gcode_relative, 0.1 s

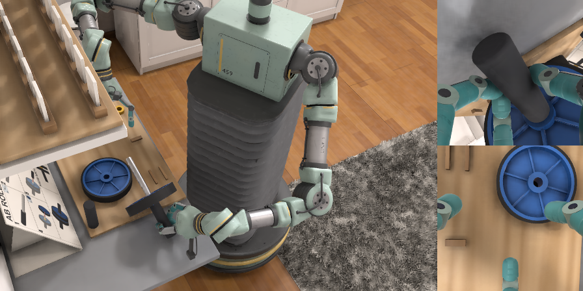R 384 -317 913, 31 37 -88, 57 -81 -14, 82, tips 0 -57 147, 38 22 146, -39 23 146. L 520 -28 787, -4 -77 -63, 96 -21 19, 21, tips 0 28 147, 6 -12 141, -4 -13 141. Base. Camera 1140 375 2026, -59 -25 -76, -48 87 8

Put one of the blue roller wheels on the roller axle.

T1 G91 G1 X-12.3 Y-18.1 Z-8.5 A-0.9 B0.5 C-0.3 S68.1
T1 M100 (thumb) 0.0 2.9 0.0
T1 M100 (index) 2.9 1.2 0.0
T1 M100 (middle) -2.8 1.2 0.0
T2 G91 G1 X0.0 Y0.0 Z0.0 A0.0 B0.0 C0.0 S5.8
